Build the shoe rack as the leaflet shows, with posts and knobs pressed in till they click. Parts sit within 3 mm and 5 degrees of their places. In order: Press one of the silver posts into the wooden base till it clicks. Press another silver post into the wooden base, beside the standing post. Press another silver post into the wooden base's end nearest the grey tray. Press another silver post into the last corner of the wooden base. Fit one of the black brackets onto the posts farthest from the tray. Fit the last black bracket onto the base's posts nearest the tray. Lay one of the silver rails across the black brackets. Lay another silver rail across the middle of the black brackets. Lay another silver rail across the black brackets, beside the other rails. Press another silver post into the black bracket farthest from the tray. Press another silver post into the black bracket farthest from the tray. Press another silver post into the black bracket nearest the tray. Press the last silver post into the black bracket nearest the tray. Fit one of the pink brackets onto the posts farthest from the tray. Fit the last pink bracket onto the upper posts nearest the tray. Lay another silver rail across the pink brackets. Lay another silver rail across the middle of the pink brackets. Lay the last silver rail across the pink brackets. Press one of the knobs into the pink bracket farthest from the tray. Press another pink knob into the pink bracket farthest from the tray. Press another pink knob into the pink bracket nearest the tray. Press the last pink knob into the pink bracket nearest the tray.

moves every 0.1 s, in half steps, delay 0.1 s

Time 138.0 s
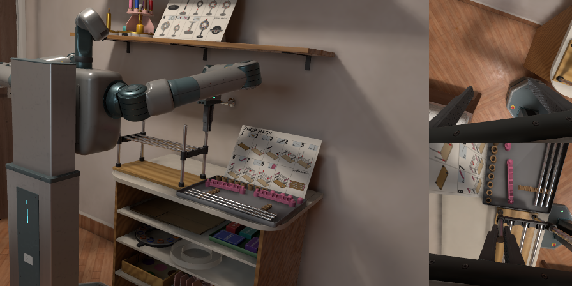C511 R497576703500600500445500416015e530504624 L323577754500600500599500486128e249531718

hold
hold
R500494498e495492505
R500468498e492478501
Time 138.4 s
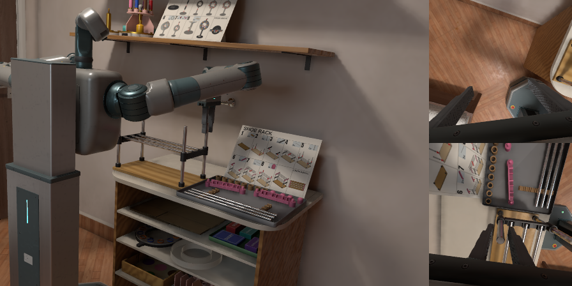C511 R497578703500600500445500416036e530505624 L323577754500600500599500486128e249531718

R500438498
R503418493
R508416489
R521440479
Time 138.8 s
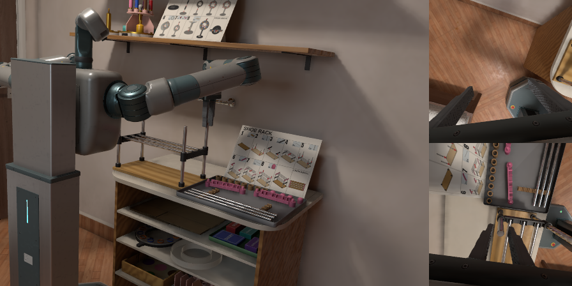C511 R497569703500600500445500416036e529500624 L323577754500600500599500486128e249532718

R532474471500498500508
R541522461500496500500
R544560457500492500500
R546592455500492500500e528550459
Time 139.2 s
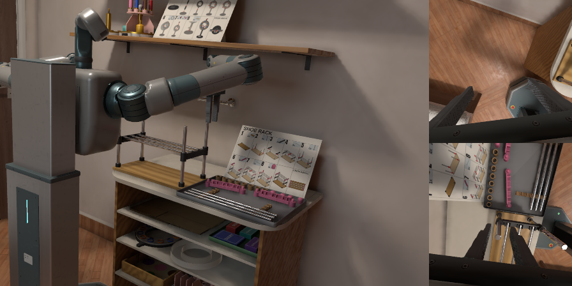C511 R502566698500600500446500416044e530499619 L323577754500600500599500486128e249532718

R546608457500490500500e528556459
R548616456500490500500e526558460
R548618454500490500500
R548618454500490500500
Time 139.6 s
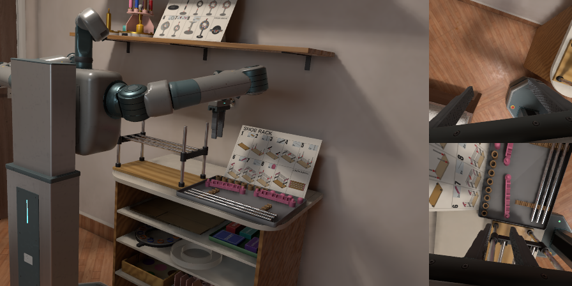C511 R510584692500600500451500413044e535508611 L323577754500600500599500486128e249532718

R546618455500490500500
R544620457500490500500
R540622459500490500500
R537624464500490500500e511554476
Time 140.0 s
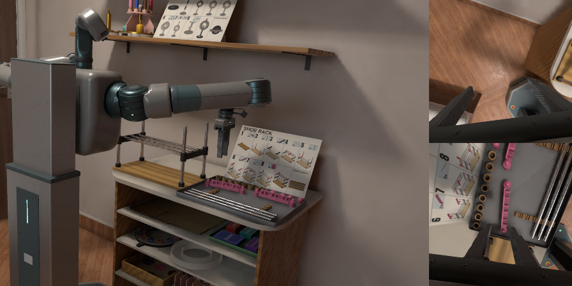C511 R518604685500600500456500410044e539519605 L323577754500600500599500486128e249532718

R532620469500490500500
R526602474
R517578481502494500500
R510546488
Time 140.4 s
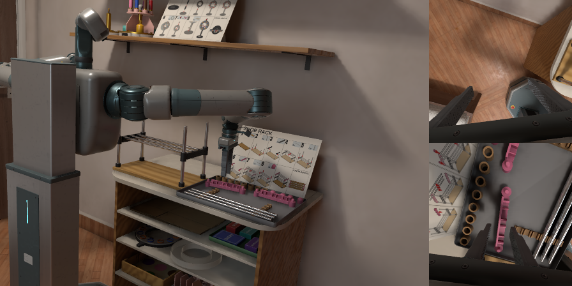C511 R523623680500600499461499408044e540527601 L323577754500600500599500486128e249532718

hold
hold
hold
hold
hold
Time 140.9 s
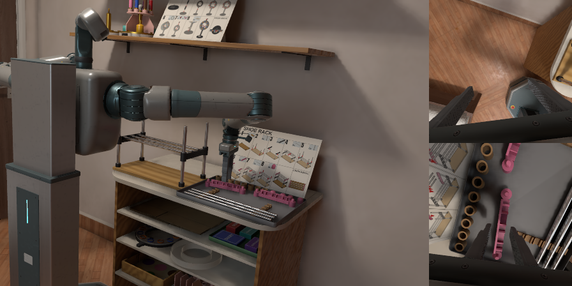C511 R524627679500600500462500408044e540530600 L323577754500600500599500486128e249532718

hold
hold
R498498500
hold
hold
R500498498
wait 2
R499518496500500500490
R497536492
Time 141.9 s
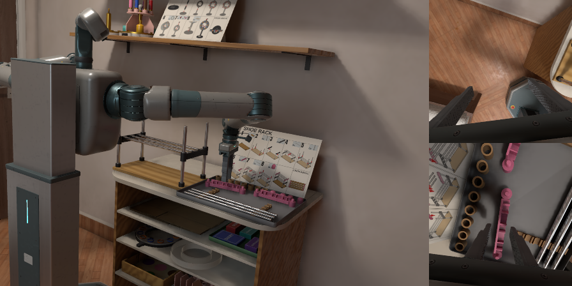C511 R524627679500600500462500408044e540530601 L323577754500600500599500486128e249532718

R497550492
R497550494
R500534498
R500518498
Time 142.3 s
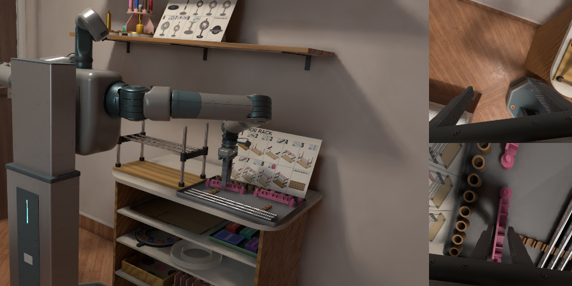C511 R523634679500600500462500408034e540534601 L323577754500600500599500486128e249532718

hold
hold
hold
R500498498500500500466
hold
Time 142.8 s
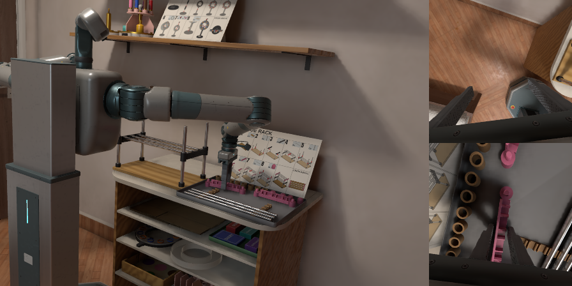C511 R523636679500600500462500408034e540535602 L323577754500600500599500486128e249532718

hold
hold
R498480498
R498448498e500474498
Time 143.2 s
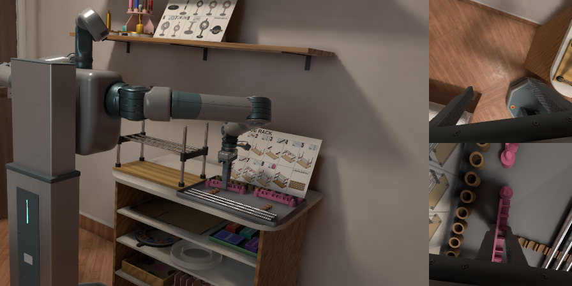C511 R523636678500600500462500408021e540535602 L323577754500600500599500486128e249532718

R496412501500494500500e500458490
R492382501500486500500e498442490
R488366504500476500500
R485358506500472500500
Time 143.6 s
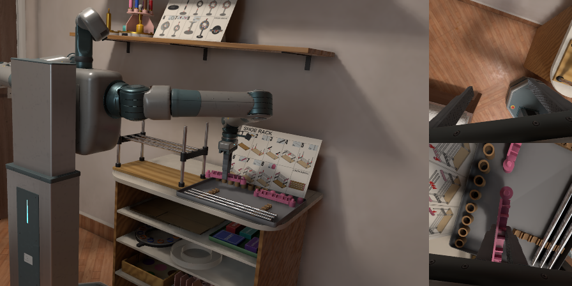C511 R522622679500600500466500406021e540529600 L323577754500600500599500486128e249531718

R481358507498468500500
R479358507498468500500
R470362513498468500500e490442514
R454368519500468500500e486438526
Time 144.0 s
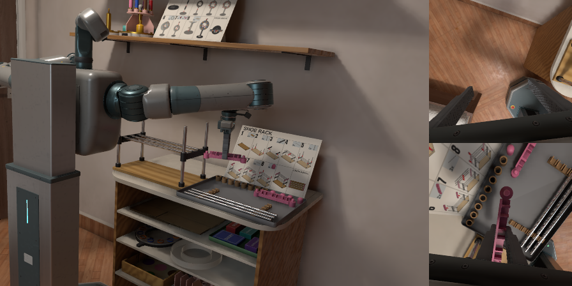C511 R520599680500600500483500401021e540520598 L323577754500600500599500486128e249532718

R439376527500466500500e482438541
R428382533500466500500e478438552
R423388536500468500500e475440559
R419390537500468500500e471440561
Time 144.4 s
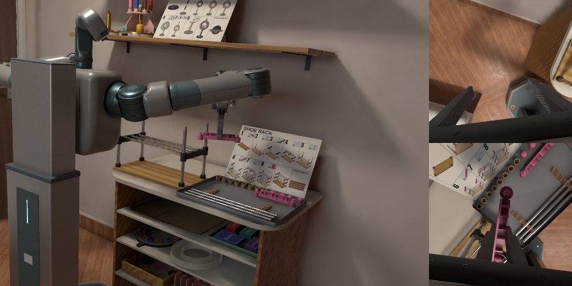C511 R510578685500600500502500400021e537509603 L323577754500600500599500486128e249532718

R423404536500470500500e471446559
R432426531500476502500e472458555
R434452530500478502500e474468555
R425470536500478502500
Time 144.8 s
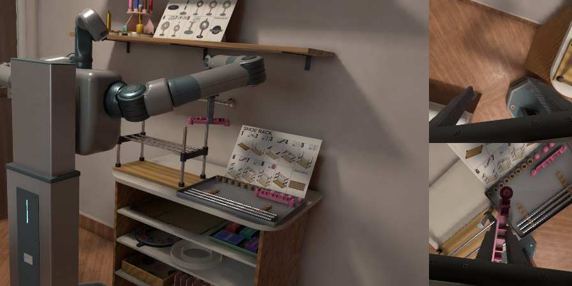C511 R498564691500600500518500402021e532500613 L323577754500600500599500486128e249532718

R408484545500476500500
R391492553500472500500
R377496557500470500500e447480603
R374498560500468500500e439482606
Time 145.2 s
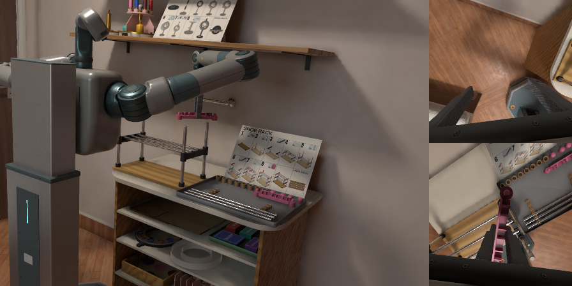C511 R482561699500600500532500405021e527496625 L323577754500600500599500486128e249532718

R372498560500468502500e433484605
R372498560502466502500e429490604
R374498560502466502500e423492603
R374498560502466502500
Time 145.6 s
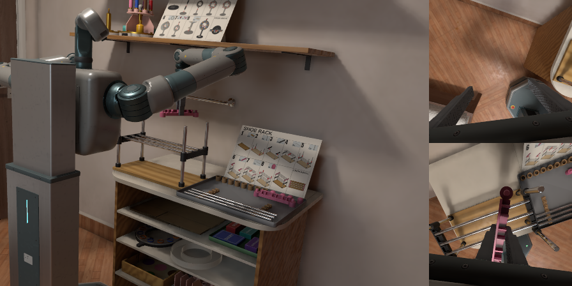C511 R464561709500600499547499412021e516493642 L323577754500600500599500486128e249532718

R374498560500468500500
R371500558500468500500
R372498560502468500500e399502592
R374498560502468502500e396504585
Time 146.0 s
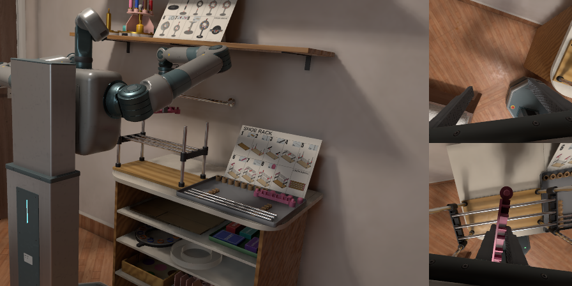C511 R440561721501600499565499424021e502492659 L323577754500600500599500486128e249532718

R374498560502468502500e393506579
R375498558502468502500
R387498552502470502500
R407498543502476500500
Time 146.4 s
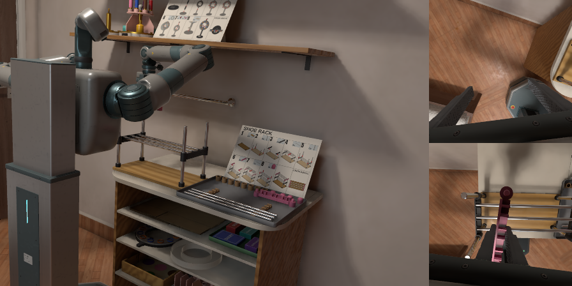C511 R419561731500600500578500437021e484493673 L323577754500600500599500486128e249532718

R437498528502484500500
R468498513
hold
R498498498500498502500
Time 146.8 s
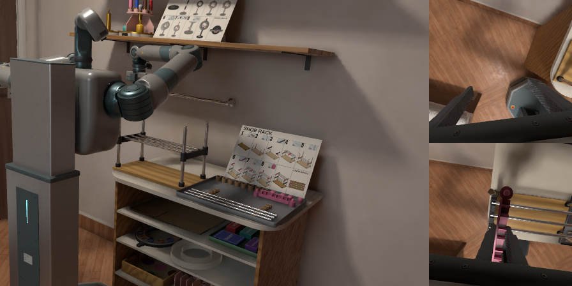C511 R409561736501600500583499444021e473494679 L323578754500600500599500486128e249532719

hold
hold
hold
R485498506
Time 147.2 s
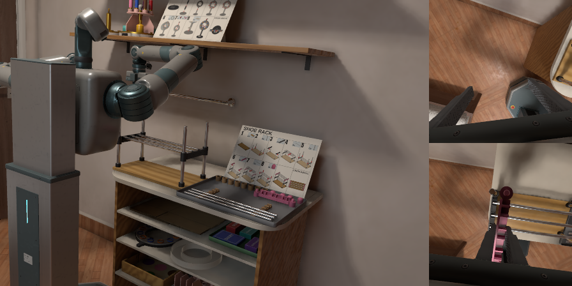C511 R408561736500600500583500445021e473495679 L323577754500600500599500486128e249532719

R472500516
R463504522
R463512522
R476520514
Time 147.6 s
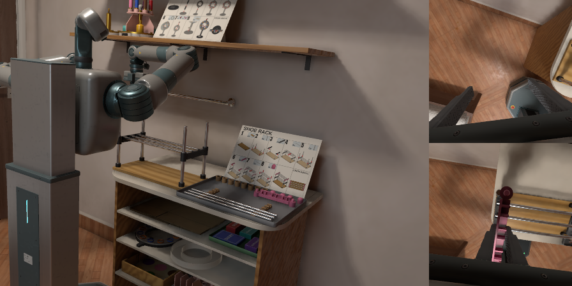C511 R404561739500600500583500445021e468495681 L323577754500600500599500486128e249532718

R488528504502500500500
R498532498
R499532496
R499522496
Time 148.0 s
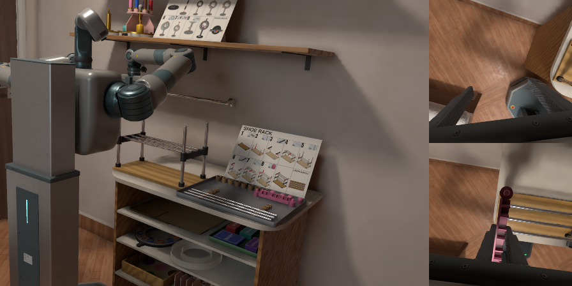C511 R402566741500600500583500445021e466498683 L323577754500600500599500486128e249532719

hold
hold
R502502498
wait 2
R501502496500500500515
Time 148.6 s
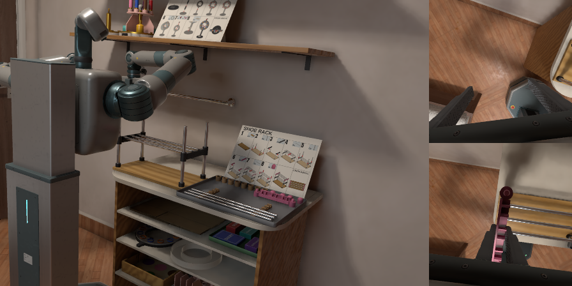C511 R402568741500600500583500445021e466500684 L323577754500600500599500486128e249532719

hold
hold
hold
R503482495
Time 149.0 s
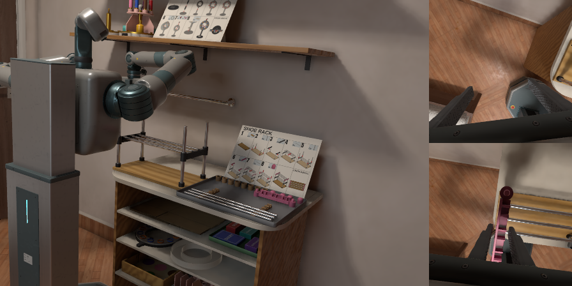C511 R402569741500600500583500445036e466500684 L323578754500600500599500486128e249532719

R507454495e495474493
R526438486500504500500
R556442469500512500500
R588462454500520500500
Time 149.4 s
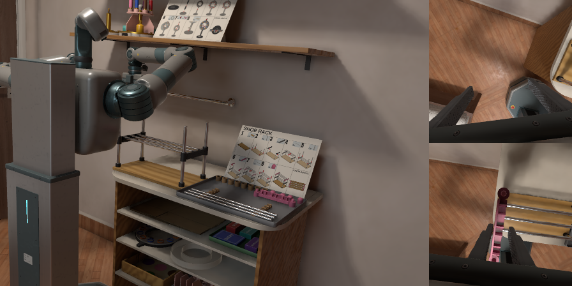C511 R404562740500600500583500444036e466496683 L323577754500600500599500486128e249531719

R613480442500526500500
R624494438500528500508
R628500436500530500500e611492430
R627504434500530500500e606494425
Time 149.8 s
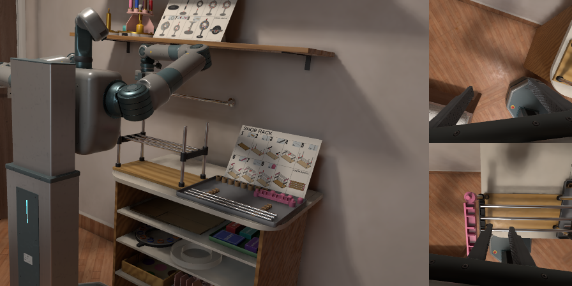C511 R422559731500600501574500433044e482493674 L323577754500600500599500486128e249531719

R627504434498530500500e603496419
R627504432498530500500
R629504434498530500500
R629504434498530500500
